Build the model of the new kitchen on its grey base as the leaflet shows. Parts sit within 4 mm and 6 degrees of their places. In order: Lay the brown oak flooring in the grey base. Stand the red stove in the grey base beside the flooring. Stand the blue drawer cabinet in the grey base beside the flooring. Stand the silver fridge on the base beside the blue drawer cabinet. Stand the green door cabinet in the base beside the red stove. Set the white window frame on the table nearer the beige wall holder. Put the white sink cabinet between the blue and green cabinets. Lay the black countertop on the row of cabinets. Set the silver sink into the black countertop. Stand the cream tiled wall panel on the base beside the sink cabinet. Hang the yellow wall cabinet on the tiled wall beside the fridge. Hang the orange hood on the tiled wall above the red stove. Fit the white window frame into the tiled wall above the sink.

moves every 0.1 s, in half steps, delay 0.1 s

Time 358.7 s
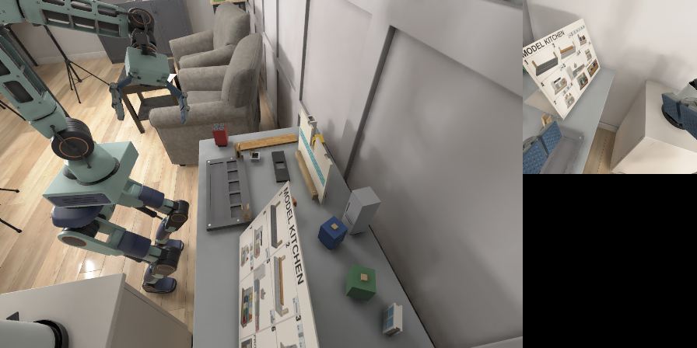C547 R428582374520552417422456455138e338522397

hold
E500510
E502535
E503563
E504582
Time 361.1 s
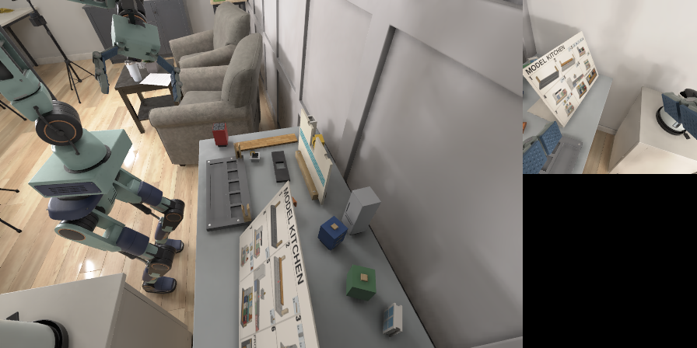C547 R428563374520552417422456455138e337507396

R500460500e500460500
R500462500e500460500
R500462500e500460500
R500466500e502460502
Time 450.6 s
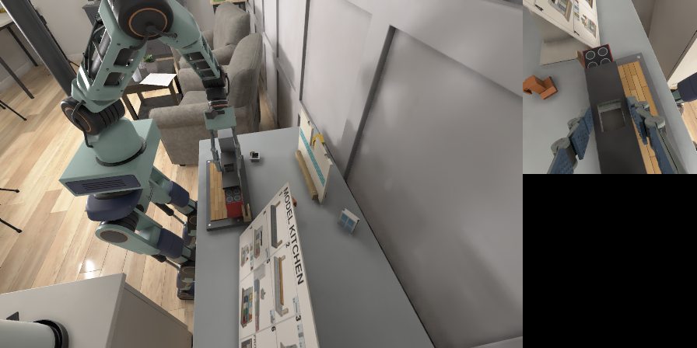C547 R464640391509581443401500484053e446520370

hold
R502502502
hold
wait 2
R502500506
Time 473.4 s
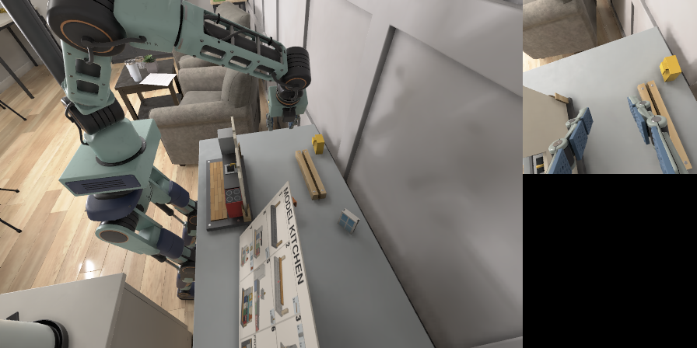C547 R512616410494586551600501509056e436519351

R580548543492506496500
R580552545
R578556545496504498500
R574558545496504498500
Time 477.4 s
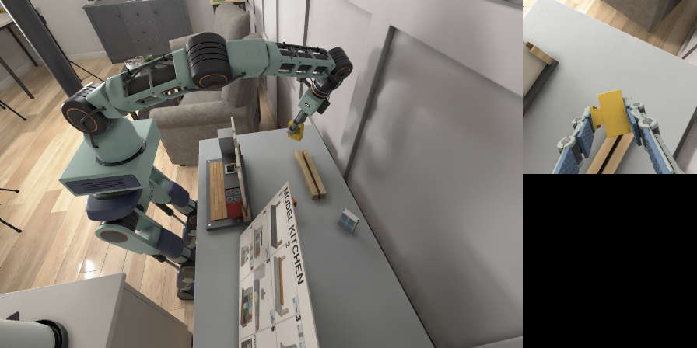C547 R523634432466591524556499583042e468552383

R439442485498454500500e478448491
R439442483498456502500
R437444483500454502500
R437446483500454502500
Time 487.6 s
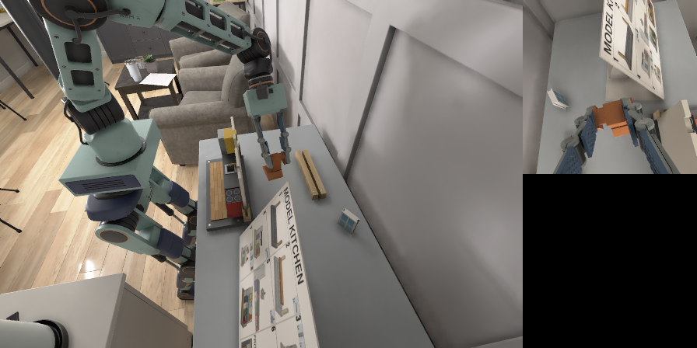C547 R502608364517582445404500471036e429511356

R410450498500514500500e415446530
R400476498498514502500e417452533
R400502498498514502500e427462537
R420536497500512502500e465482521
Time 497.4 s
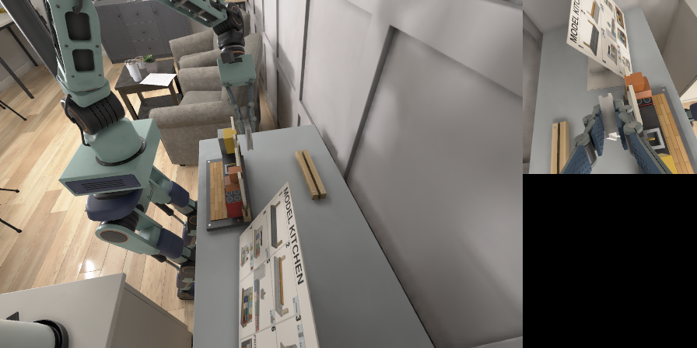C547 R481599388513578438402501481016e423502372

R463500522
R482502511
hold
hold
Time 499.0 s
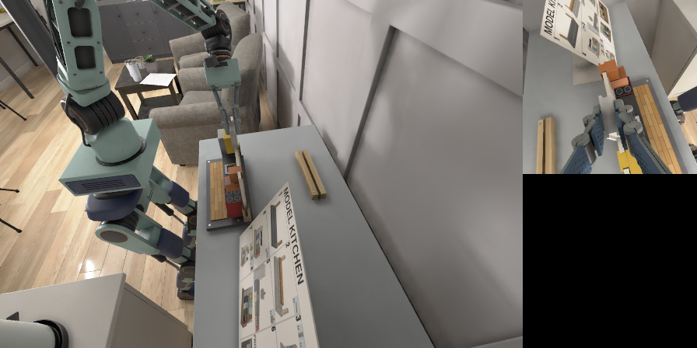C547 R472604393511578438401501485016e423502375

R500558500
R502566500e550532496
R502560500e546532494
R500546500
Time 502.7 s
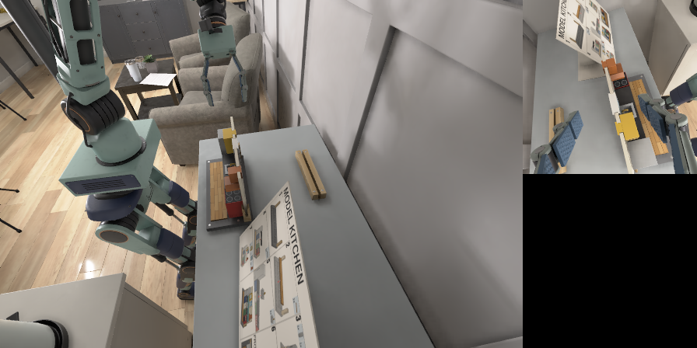C547 R470587407511578438401501485085e420499381

done
